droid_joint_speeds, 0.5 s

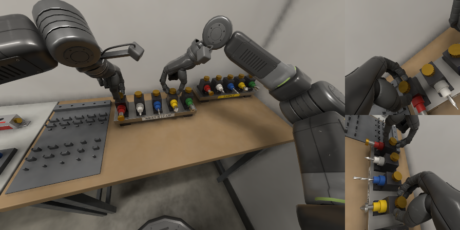R joints 113 43 -74 91 102 -75 -9, 579 -134 106, 0 -1 -100, 52 86 0, 27, tips 15 26 124, 24 68 125, 7 68 125, -10 42 59, -21 39 54. L joints 124 28 -87 100 73 -86 68, 579 61 107, 0 0 -100, -100 6 0, 29, tips 15 -25 124, 24 -68 126, 7 -69 125, -10 -40 62, -22 -41 55. Torso joints 119. Base. Head -15 31. Camera 218 -23 362, 66 -22 -72, -24 -97 7

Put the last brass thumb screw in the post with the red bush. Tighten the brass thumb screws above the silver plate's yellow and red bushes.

[-0.04, -0.11, 0.07, -0.24, 0.25, -0.19, -0.60, 0.95, 0.003, 0.035, -0.010, -0.002, -0.015, -0.004, -0.001, -0.016, -0.006, 0.000, -0.001, 0.001, 0.001, 0.000, 0.001, 0.04, -0.14, -0.05, -0.07, -0.02, -0.27, 0.48, 0.95, 0.003, -0.032, -0.010, -0.002, 0.015, -0.005, -0.002, 0.014, -0.005, 0.000, 0.001, -0.004, 0.001, 0.001, -0.003, 0.000, 0.000, 0.000, 0.000, 0.00, 0.00]
